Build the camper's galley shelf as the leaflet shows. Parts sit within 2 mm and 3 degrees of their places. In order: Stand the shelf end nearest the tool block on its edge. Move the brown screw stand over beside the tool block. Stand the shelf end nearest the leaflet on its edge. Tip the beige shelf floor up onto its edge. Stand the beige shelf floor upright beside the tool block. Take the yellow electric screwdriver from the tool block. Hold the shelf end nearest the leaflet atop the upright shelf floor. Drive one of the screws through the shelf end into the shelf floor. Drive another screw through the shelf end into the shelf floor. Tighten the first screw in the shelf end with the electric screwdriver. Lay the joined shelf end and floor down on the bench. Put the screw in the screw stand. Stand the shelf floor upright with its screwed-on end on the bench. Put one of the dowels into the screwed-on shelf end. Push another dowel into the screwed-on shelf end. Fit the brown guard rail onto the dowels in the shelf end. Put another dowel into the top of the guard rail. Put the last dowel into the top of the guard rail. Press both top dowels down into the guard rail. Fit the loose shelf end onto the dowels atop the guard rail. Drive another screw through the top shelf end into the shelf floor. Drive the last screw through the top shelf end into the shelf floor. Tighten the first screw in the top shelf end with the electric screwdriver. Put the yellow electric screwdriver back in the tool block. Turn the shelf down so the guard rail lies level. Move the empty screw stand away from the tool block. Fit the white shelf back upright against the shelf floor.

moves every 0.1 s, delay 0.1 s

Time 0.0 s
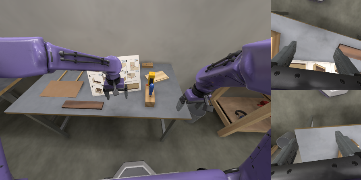C548 R572614319500600500400500492094e544508258 L476614337500600500400500492094e440518274

hold
R500498500 L500498500
R500492500e500492500 L500492500e500492500
R500484500e500484500 L500484500e500484500
R500476500e500476500 L500475500e500476500
R500470499e500473497 L500469499e499473498
R500468500e499473497 L500468499e499472498
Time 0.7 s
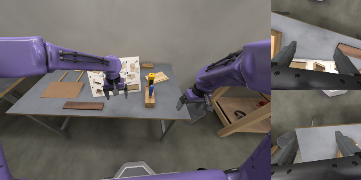C548 R572614319500600500400500492094e544508258 L476614337500600500400500492094e440518273

R500470500e499473498 L500471500e500473499
R500472500e500474499 L500473500e500474500
R500474500e500474500 L500475500e500474500
R500474500e500474500 L500474500e500474500
R500475500e500474501 L500475500e500474500
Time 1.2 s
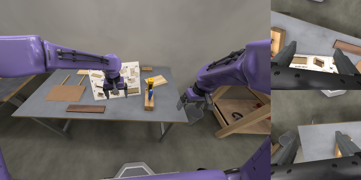C548 R572612319500600500400500492094e544508257 L476612337500600500400500492094e440517273

R500475500e500474501 L500475500e500474500
R500476500e501474501 L500476500e501475501
R500480500e501475503 L500479500e501476502
R500487500e501481504 L500486500e501482502
Re500489503
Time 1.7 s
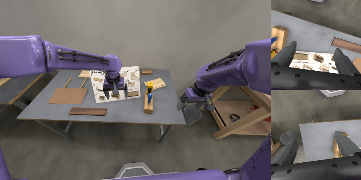C548 R572613319500600500400500492094e544508257 L476613337500600500400500492094e440517273

hold
R500499500
hold
hold
B502500500
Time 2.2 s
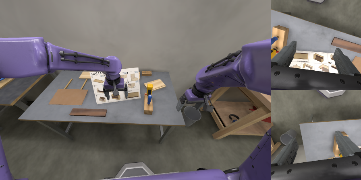C548 R572614319500600500400500492094e544508258 L476614337500600500400500492094e440518274

B509500498
B519500496
B530500493
B539500491
B548499489
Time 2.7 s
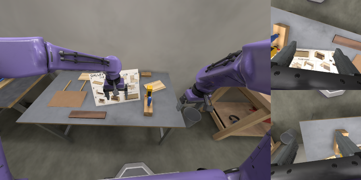C547 R572614319500600501400500492094e544509260 L476614337500600501400500492094e440518275

B555499487
B561499487
B565499487
B568499485
B570499485
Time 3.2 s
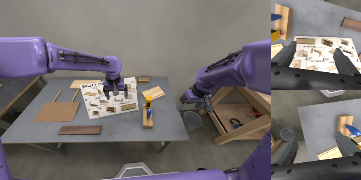C548 R572614319500600500400500492094e544508258 L476614337500600500400500492094e440518274

B570499485
R500500500 B569499485
B566499486
B561499487
B555499488
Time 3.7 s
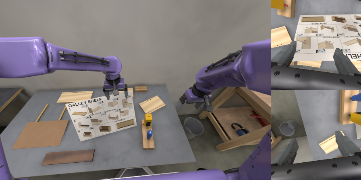C548 R572614319500600500400500492094e544508257 L476614337500600500400500492094e440518273

B548499490
B539500492
B530500495
B520500496
B510500497
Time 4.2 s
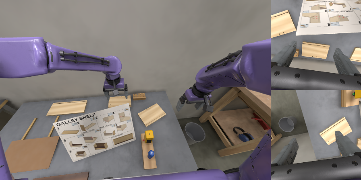C548 R572614318500600500400500492094e544508257 L476615337500600500400500492094e440518272

hold
hold
hold
hold
hold
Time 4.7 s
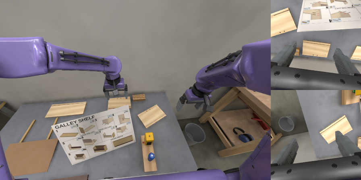C548 R572614319500600500400500492094e544508259 L476614337500600500400500492094e440518274

hold
hold
hold
B500500498
B500500490
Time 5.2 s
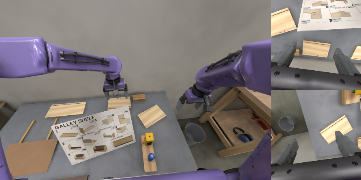C548 R572614319500600500400500492094e544508258 L476614337500600500400500492094e440518274

B500500476
R501500500 B500500461
L503500500 B500500448
R503500499 B500500437
B500500430
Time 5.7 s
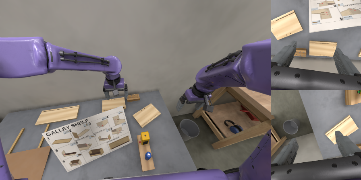C548 R573614319500600500400500492094e544508258 L477614337500600500400500492094e440518273

R501500499 B500500426
B500500426
R500500499 B500500428
B500500434
B500500443
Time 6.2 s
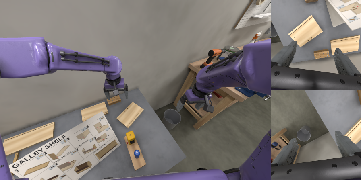C548 R573614318500600500400500492094e544508258 L477614337500600500400500492094e440518274

B500500455
R498499500 B500500468
B500500484
R497499501 L497500500
hold
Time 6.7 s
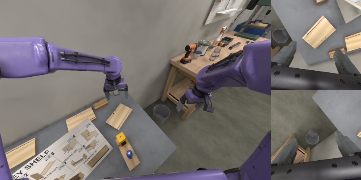C548 R572614318500600500400500492094e544508258 L477614337500600500400500492094e440518274

hold
hold
hold
R498502499499499499487 L499503500500499500480
R485512498495496496500e498503507 L490518501500495497500
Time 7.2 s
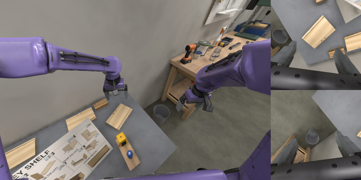C548 R572614319500600500400500492094e544508258 L476614337500600500400500492094e440518274

R471523497491492492474e496506515 L479536502500491494465
R460531498487489489500e495509523 L470550503500488492500
R456534498486487487488e492513529 L468555504501486491480
R456534498486487487500e491517533 L468555504501486491500
R459532497488487489500e494518534 L471551503501486491500
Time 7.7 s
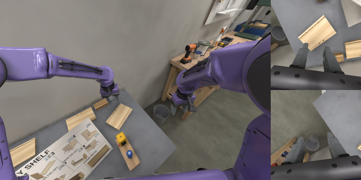C548 R561623318512598487402510480056e542511265 L468629338508600501402508480034e434522279

R472522497492491493500e509511528 L480535501
Re527503521 L490518500501495497500
R497502499499499499500e540498516
Re545498515
Re546501514
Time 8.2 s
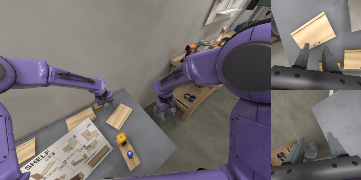C548 R550632317525594478407517467056e548515276 L460643339516599503407516467034e427529283

R497503501500498500487e539505516 L498504500500499499480
R483513501498492497500e512513520 L488520502500495497500
R469523501497486495476 L478538503500490494478
R458531500496481493500 L470550504500487492500
R454534501496480494487 L466555504500486491500
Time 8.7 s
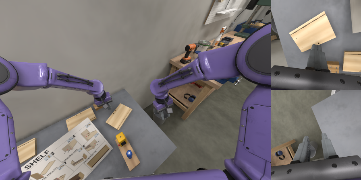C548 R545635317529593479410519460030e556519284 L457648339519598504409519463000e423532286

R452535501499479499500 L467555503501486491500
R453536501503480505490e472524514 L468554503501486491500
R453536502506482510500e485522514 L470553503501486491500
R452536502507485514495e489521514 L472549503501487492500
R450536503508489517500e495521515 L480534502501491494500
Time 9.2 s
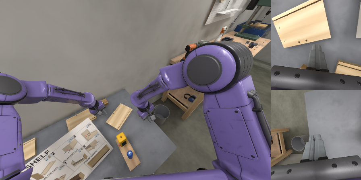C548 R526650318535593489426520435004e542530292 L444672341531595510422531445000e409552290

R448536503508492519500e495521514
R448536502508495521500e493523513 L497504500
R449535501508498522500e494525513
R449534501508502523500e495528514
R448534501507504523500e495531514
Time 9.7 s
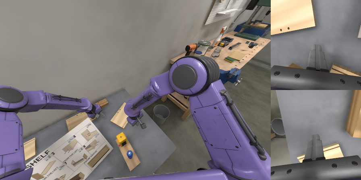C548 R504666319510599503431509429000e538541298 L439681341535593513429535440000e402561289

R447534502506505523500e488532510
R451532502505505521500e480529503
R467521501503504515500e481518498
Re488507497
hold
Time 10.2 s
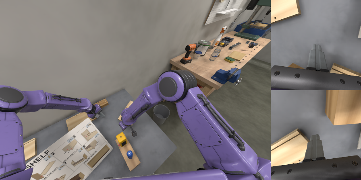C548 R483680319480597511426493433000e533554301 L439681341535593513429535440000e402561289

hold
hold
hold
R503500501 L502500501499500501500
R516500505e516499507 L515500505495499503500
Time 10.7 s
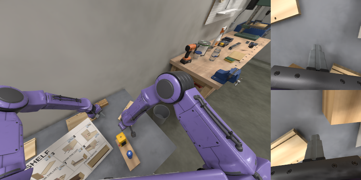C548 R482681319478597512426491434000e532554301 L439681341535593513429535440000e402561289

R531500511500499500500e530500513 L530500509490499505500
R543500515500498500500e543500517 L542500512487499507500
R548501517e543498514 L546500514486499507500
R548501516500498500500e541498511 L546500514486498507500
R544500514e538498508 L543500512486498507500
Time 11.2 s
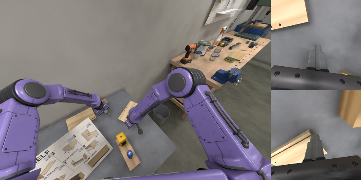C548 R494681323478597512427491433000e543553305 L450681345528596501427522435000e418561297

R530500509 L530499508490499505500
R515500505
hold
hold
hold
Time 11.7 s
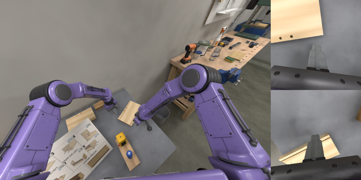C548 R506681328478597511427491432000e553553308 L462681348522597488428508432000e432565301

hold
hold
R500508500 L502508499
R498517501 L502517498501500500500
R496524501 L503524497
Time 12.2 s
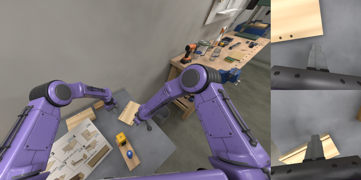C548 R506681328478597511427491432000e553553308 L462681348522597488428508432000e432566301

R494524503 L504525497
R493518503 L506519497
R493512504 L508512496
R492505504 L508505495
R492500503 L508500495
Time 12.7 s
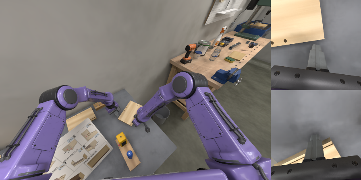C548 R504690329478597511427491432000e549561309 L464690347522597489427509432000e435572302

R493487500 L504488494
R494474496 L500475493
R493459492 L497459490
R493449489e513460490 L496449486
R493443488e520459488 L496443486
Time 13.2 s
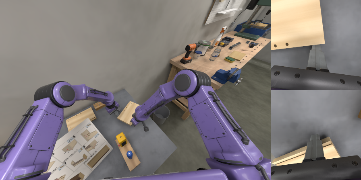C548 R501684328478597511427492432000e550556308 L465684344522597489428509432000e434565301

R494442491e527462488 L497442489
R499443501e536470489 L502443499
R504446512e543478491 L508446510
R512454526e548491495 L515455525
R518464538e547502498 L521464536
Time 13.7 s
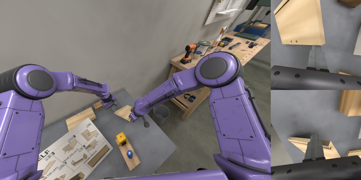C548 R500660327479597511427492432000e562541304 L464660343521597490428509432000e432545295

R522474546e542511501 L525474544
R524481549e535515502 L527481547
R522489546 L525488544
R519495540 L522494537
R515499531 L518499529
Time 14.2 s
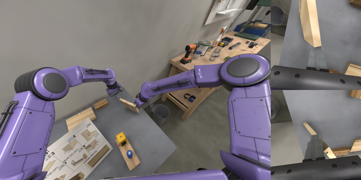C548 R509648344478597511427491432000e579545304 L473648361521597489427508432000e439551298

R511501524501500500500 L514501521
R506502514 L510502512
L506503505
hold
hold
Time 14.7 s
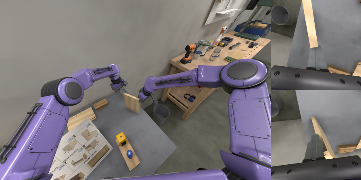C548 R514648353478597511428491431000e582548305 L478647369522597489428509432000e444561301

hold
R501501505 L504502503
R503501508 L506502506
L506502506
hold
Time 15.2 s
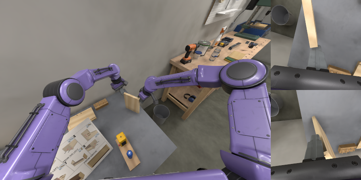C548 R514648354478597512428492431000e582549305 L478647371522597489428509432000e445563302

R500501501
hold
hold
R501501499 L500502500
R503500498 L498501500
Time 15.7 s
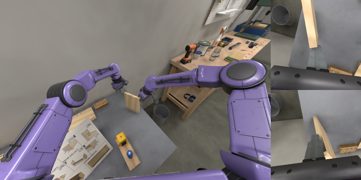C548 R515648355478597512428492431000e582549305 L479648371522597489428509432000e446564302

R505499497 L495500501
R506496496 L493496502
R508490496 L491490504
R509483496 L491483505
R510475496e516489489 L492475505
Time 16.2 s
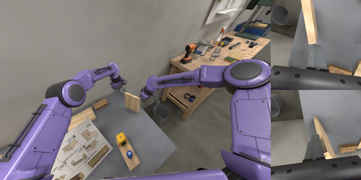C548 R516647353478597512428492432000e584548303 L477647372522597489428509432000e445564301

R509469496e516488488 L493470504
R506476497 L495475503
hold
hold
hold
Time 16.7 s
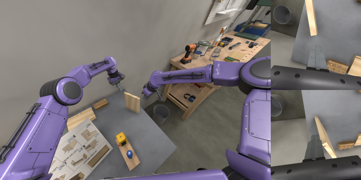C548 R520637352478597512428492432000e589544300 L474637374522597489427509432000e443561301

hold
L492507499501508501512
L484513498503516502524
R500499499 L477518498504522503500
L476520498504523503511
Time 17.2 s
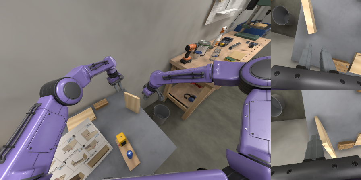C548 R520637352478597512428492432000e589544300 L472639374520597489422509438024e443561301

L476520498504523503500
L476520498504523504512
L476519498504523504500
L476519498504523504512
L476520499504523504500
